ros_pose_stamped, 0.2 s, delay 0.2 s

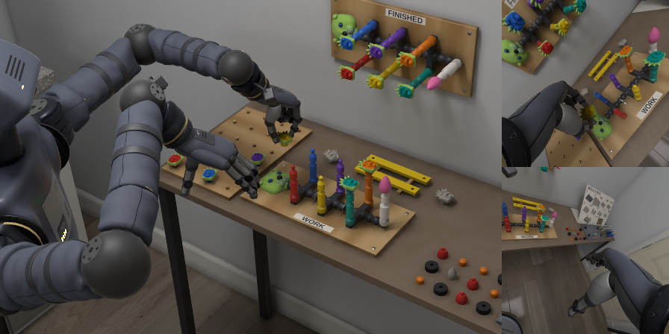R 433 -88 324, 0 0 -100, 100 0 0, 96, tips 15 -12 123, 21 106 124, 4 106 125, -13 107 122, -28 104 102. L 574 290 171, -3 -2 -100, -88 -48 4, 13, tips 15 -28 124, 16 -66 125, 7 -45 63, -10 -41 56, -22 -41 51. Base. Camera 485 -1261 1205, 1 81 -58, 100 -5 -7
right_pose: {position: {x: 0.4325, y: -0.0880, z: 0.3244}, orientation: {x: 0.707, y: 0.707, z: 0.000, w: 0.001}}
right_gripper: {position: 0.0960}
right_thumb: {thumb_x: 0.0149, thumb_y: -0.0120, thumb_z: 0.1231}
right_index: {index_x: 0.0211, index_y: 0.1056, index_z: 0.1242}
right_middle: {middle_x: 0.0039, middle_y: 0.1063, middle_z: 0.1253}
right_ring: {ring_x: -0.0126, ring_y: 0.1067, ring_z: 0.1216}
right_little: {little_x: -0.0282, little_y: 0.1044, little_z: 0.1022}
left_pose: {position: {x: 0.5736, y: 0.2896, z: 0.1711}, orientation: {x: 0.860, y: -0.511, z: -0.007, w: 0.016}}
left_gripper: {position: 0.0129}
left_thumb: {thumb_x: 0.0151, thumb_y: -0.0276, thumb_z: 0.1241}
left_index: {index_x: 0.0157, index_y: -0.0663, index_z: 0.1250}
left_middle: {middle_x: 0.0068, middle_y: -0.0448, middle_z: 0.0627}
left_ring: {ring_x: -0.0099, ring_y: -0.0412, ring_z: 0.0565}
left_little: {little_x: -0.0217, little_y: -0.0414, little_z: 0.0512}
base: {forward: 0.0000, left: 0.0000, turn_left: 0.000}

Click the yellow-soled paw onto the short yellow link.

right_pose: {position: {x: 0.4325, y: -0.0882, z: 0.3243}, orientation: {x: 0.707, y: 0.707, z: 0.000, w: 0.000}}
left_pose: {position: {x: 0.6279, y: 0.2167, z: 0.1662}, orientation: {x: 0.917, y: -0.398, z: -0.010, w: 0.020}}
left_gripper: {position: 0.0000}
left_thumb: {thumb_x: 0.0169, thumb_y: -0.0445, thumb_z: 0.1192}
left_index: {index_x: 0.0178, index_y: -0.0503, index_z: 0.1201}
left_middle: {middle_x: 0.0068, middle_y: -0.0448, middle_z: 0.0626}
left_ring: {ring_x: -0.0099, ring_y: -0.0431, ring_z: 0.0556}
left_little: {little_x: -0.0211, little_y: -0.0411, little_z: 0.0513}
